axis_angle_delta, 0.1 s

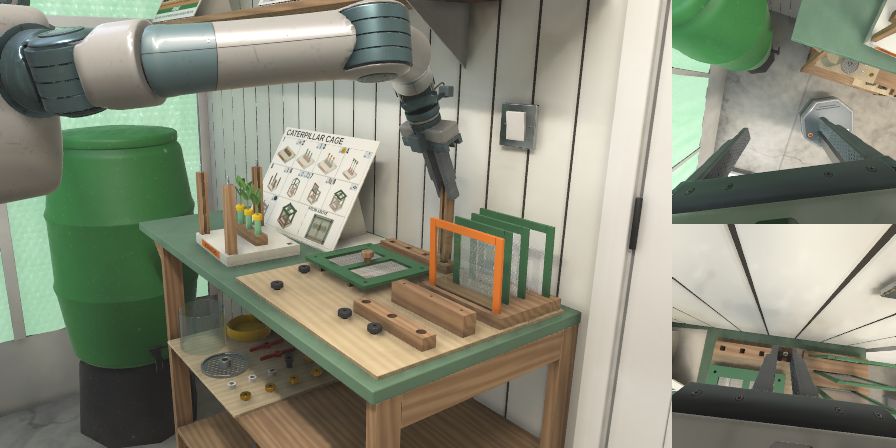R 707 -575 185, 38 -18 -91, -42 -91 0, 21. L 397 418 339, 0 0 -100, 0 -100 0, 128. Base. Camera -484 -1012 456, 83 50 -26, 52 -86 0

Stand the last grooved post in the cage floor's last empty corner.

right position: 0.0 0.6 2.3; gripper: 0.1
left position: 0.0 0.0 0.0
base: 0.0 0.0 0.0
